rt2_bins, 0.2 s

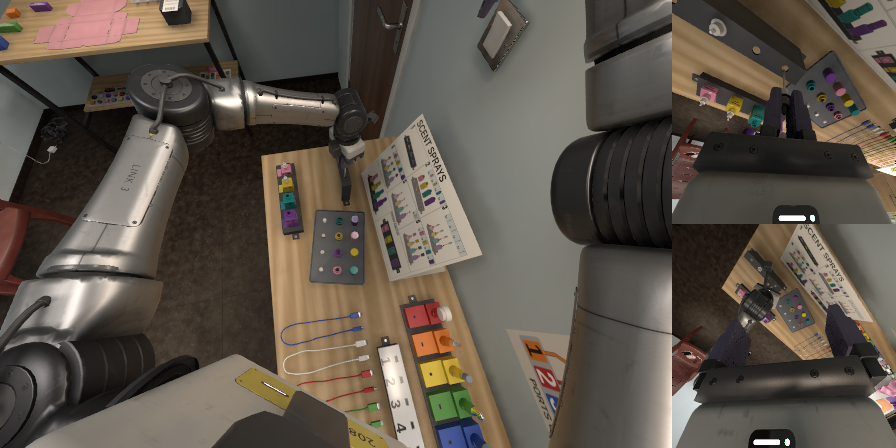R 641 44 591, 22 10 -97, 0 -99 -10, 94. L 605 165 197, 1 0 -100, -55 -84 0, 11. Base. Head 24 69. Camera 211 22 751, 33 15 -93, 40 -91 0

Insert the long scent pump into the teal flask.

0 128 128 128 128 128 128 0 112 147 140 128 128 128 255 128 128 128 128 128
